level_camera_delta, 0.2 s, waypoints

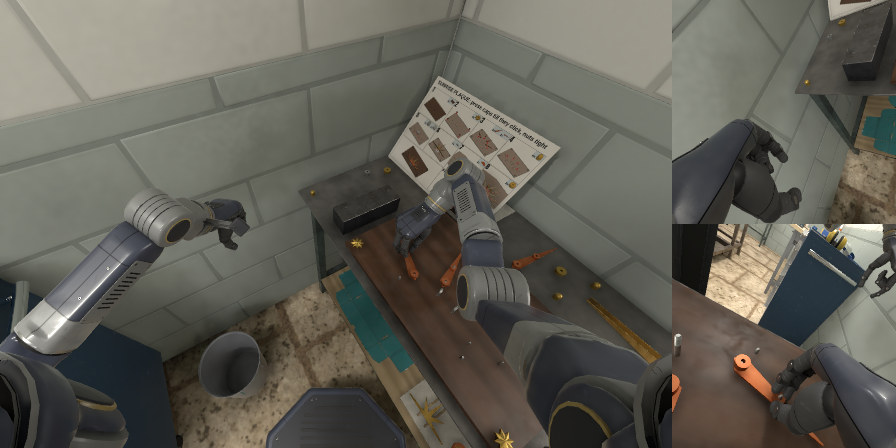R 196 642 397, -4 99 -14, -92 -10 -39, 6, tips 16 35 124, 24 56 125, 6 56 125, -10 43 56, -22 41 51. L -227 527 363, -1 100 0, -16 0 -99, 21, tips 15 -22 124, 15 -72 125, 7 -43 74, -10 -40 66, -21 -39 60. Base. Head 0 53. Camera 680, 0 80 60, 100 0 0

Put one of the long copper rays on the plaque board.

R501505500501500499494t500517494i498490496m499490495r500500500l500500500 L500500500500500500501t500499500i500501500r500500500l500500500 B500500500
